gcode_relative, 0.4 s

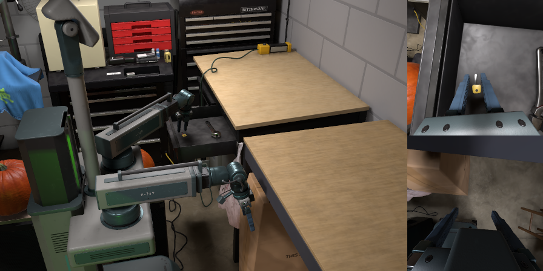R 520 -170 18, 24 0 -97, 0 -100 0, 80. L 391 593 26, -7 34 -94, 98 21 0, 26. Camera 114 -1273 1073, 18 85 -50, 98 -22 -1

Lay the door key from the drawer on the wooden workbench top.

T1 G91 G1 X0.2 Y-0.3 Z-5.3
T2 G91 G1 X-0.1 Y-0.1 Z-5.3
